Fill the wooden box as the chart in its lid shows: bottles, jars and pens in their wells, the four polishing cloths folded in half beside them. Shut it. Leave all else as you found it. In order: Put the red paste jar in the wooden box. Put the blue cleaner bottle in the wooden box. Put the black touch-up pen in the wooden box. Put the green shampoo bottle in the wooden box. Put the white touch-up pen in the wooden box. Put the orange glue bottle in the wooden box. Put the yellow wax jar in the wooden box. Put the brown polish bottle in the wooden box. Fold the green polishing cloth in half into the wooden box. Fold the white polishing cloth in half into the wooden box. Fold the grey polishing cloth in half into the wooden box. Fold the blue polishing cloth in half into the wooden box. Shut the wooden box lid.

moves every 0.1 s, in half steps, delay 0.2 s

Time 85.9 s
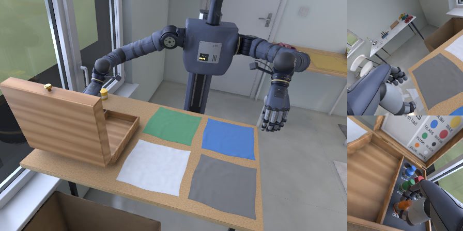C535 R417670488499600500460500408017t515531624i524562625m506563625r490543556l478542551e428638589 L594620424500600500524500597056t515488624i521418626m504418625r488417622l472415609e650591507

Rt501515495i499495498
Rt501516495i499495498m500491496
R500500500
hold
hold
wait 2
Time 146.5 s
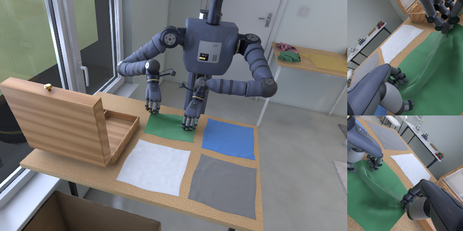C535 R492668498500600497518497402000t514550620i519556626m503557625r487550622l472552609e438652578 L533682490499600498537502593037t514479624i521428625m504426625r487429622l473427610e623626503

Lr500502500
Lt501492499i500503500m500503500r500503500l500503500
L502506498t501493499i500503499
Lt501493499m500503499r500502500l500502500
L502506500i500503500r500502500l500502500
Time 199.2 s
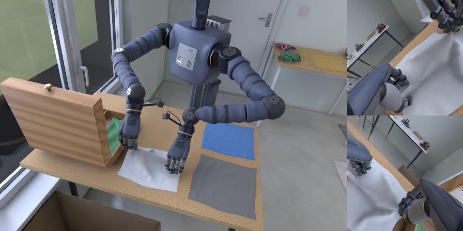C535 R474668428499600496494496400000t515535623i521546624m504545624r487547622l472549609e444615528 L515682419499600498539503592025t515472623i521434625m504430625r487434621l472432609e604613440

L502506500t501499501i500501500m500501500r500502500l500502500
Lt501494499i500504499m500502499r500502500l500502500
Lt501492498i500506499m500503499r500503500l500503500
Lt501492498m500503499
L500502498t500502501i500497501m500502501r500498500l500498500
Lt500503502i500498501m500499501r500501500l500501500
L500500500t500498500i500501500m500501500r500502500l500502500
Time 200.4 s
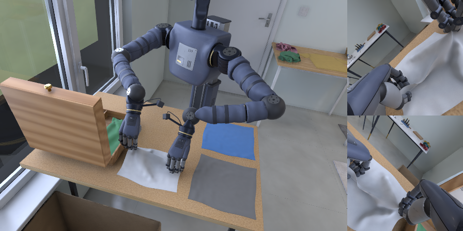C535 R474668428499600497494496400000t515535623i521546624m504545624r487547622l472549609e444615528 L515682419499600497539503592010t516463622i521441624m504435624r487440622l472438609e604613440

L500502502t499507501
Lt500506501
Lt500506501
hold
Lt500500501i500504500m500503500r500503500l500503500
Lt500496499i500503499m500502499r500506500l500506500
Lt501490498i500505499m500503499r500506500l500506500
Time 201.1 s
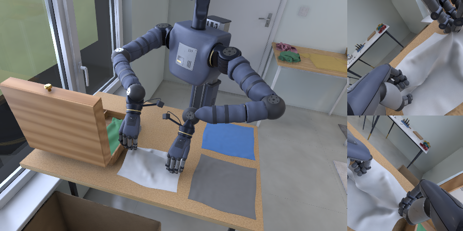C535 R474668428499600496494496400000t515535623i521546624m504545624r487547622l472549609e444615528 L515682419499600497539503592021t515471624i521435625m504435626r487435622l472432609e604613440

Lt501486496i500506498m500504498r500505500l500505500
hold
Lt500504502i500498501m500500501
Lt500504502i500499501m500500501r500501500
Lt500501500i500501500m500501500r500501500l500501500
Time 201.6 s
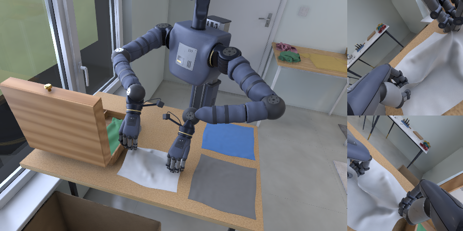C535 R474668428499600497494497400000t515535623i521546624m504545624r487547622l472549609e444615528 L515682419499600497539503592001t516458621i521442624m504440624r487442622l472440609e604614440

Lt500499500i500502500r500502500l500502500
Lt500501500i500501500m500501500r500502500
Li500499501
Lt500502501l501501500
Lt500498500i500501500m500501500
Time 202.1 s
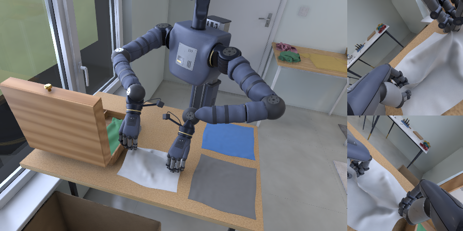C535 R474668428499600496494496400000t515535623i521546624m504545624r487547622l472549609e444615528 L515682419499600497539503592006t516462623i521442625m504441625r487445622l472442609e604614440

L500498500t501492498i500504499m500502500r500501500
Lt501490496i500505498m500503499l500501500
L500498500t501491497i500505498m500503499r500502500l500502500
hold
Lm500502500
hold
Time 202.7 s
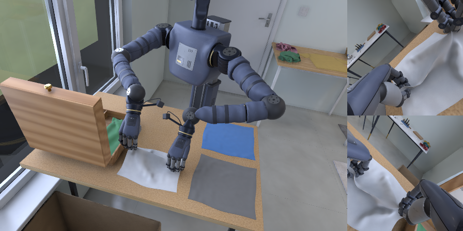C535 R474668428499600497494496400000t515535623i521546624m504545624r487547622l472549609e444615528 L515682419499600497539503592000t516457622i521443624m504445624r487447622l473445609e604613440

hold
Li499506499
hold
Lr500501500l500501500
Lt500492498m500502500
Li500506498
R500498500500498500500 L500496500r500501500l500501500
R500498500500496500500 L500492500500502500500t500491497i500508497m500502499r500502500l500502500
R500496500500494500500 L502486500500506500500
R500494500502490500500 L502480500502510500500
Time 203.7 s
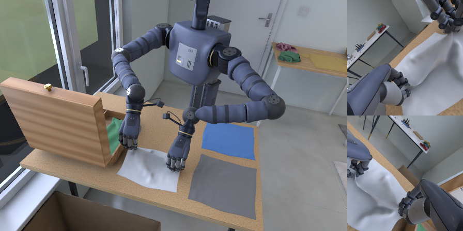C535 R474668428500600497495497400000t515535623i521546624m504545624r487547622l472549609e443615528 L515681419499600497539503592000t516457623i521443625m504446625r487448622l473446609e604613440

R500492500502486500500 L502474500502510500500m500502499
R500490500502484500500 L502470500502512500500
R498490502502486500500 L502468500502510500500
R500488502 L502468498502506500500
R501486504 L502470498
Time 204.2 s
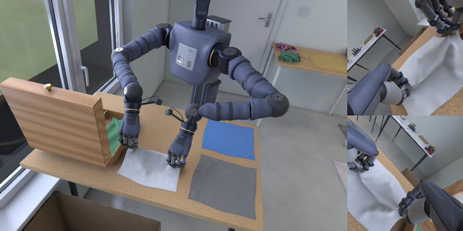C535 R474666428500600498506498400000t515535623i521546624m504545624r487547622l472549609e443614528 L516675419499600499547501588000t516456623i522443625m504446624r487449622l473448609e608610441

R501486504 L502468498500502498500
R501486504502500502500 L502468498
R499488504 L502470498502502500500
R501486504 L499470496
R501486506 L500470498502502500500
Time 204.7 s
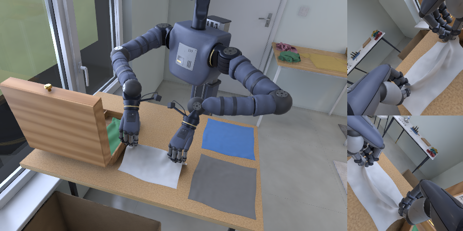C535 R474662429500600499508499400000t515535623i521546624m504545624r487547622l472549609e443612528 L516667418500600499549500587000t516456623i522443625m504446624r487449622l473448609e610607441

R502484508502502500500 L500470500
R502482508 L500468500500504500500
R502478510500502500500 L500470500500506500500
R502478512500504500500 L500472502500506500500
R503476514500506500500 L498472502500506500500
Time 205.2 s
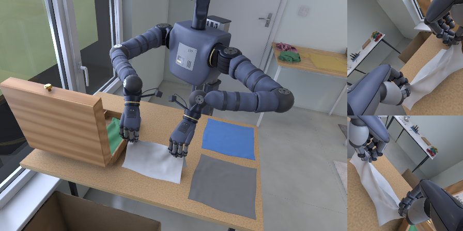C535 R475658430500600500507500400000t515535623i521546624m504545624r487547622l472549609e441610529 L516658418500600501552499585000t516456623i522443625m504446624r487449622l473448609e611605442

R503474516500506500500 L499474504500508500500
R504472518500506500500e489480506 L499474504500508500500
R504474518500506500500e489476506 L497472505500508500500
R503476516502506500500 L499474504500506500500
R500478512502506500500 L499480504500506500500
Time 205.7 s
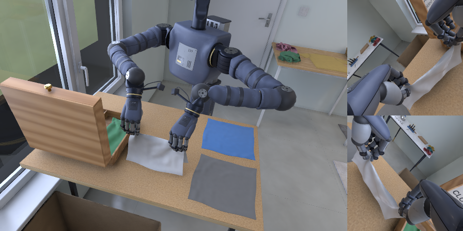C535 R476651434500600500502500400000t515535623i521546624m504545624r487547622l472549609e438605531 L516651419500600500558500582000t516456623i522443625m504446624r487449622l473448609e612604442

R502482510500504500500 L498484502
R502488508500502500500 L500488500500504500500
R501492504500502500500 L500492500
hold
hold
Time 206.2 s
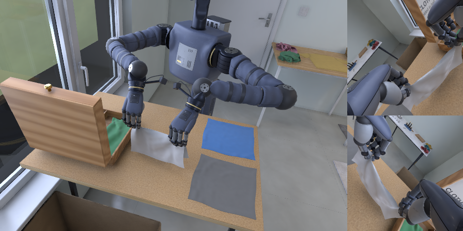C535 R476647437500600500497500400000t515535623i521546624m504545624r487547622l472549609e437603532 L516646419500600500561500579000t516456623i522443625m504446624r487449622l473448609e612603442

hold
hold
hold
hold
hold
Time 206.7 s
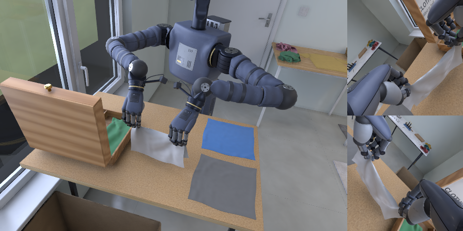C535 R476646437500600500497500400000t515535623i521546624m504545624r487547622l472549609e437603532 L516646419500600500561500579000t516456623i522443625m504446624r487449622l473448609e612603442

hold
R499498506500504500500 L495498503500504500500
R501494514500508500500 L491494504500508500500
R500490522500512500500 L484490503500512500500
R498488529500518500500e493496504 L478488504500516498500e486490493
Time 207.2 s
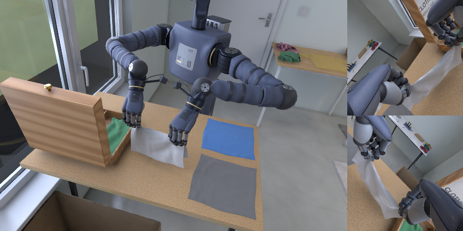C535 R476646438500600500495500400000t515535623i521546624m504545624r487547622l472549609e436602532 L515646420500600501563499578000t516456623i522443625m504446624r487449622l473448609e611603442

R499486533500522500500e484488513 L474486503498520498500
R499486537500522500500e486482513 L472484504498524500500
R499486537500522500500 L473484506500524500500
R501484536500524500500 L470484504500522500500
R499484537500524500500 L470486504500522500500
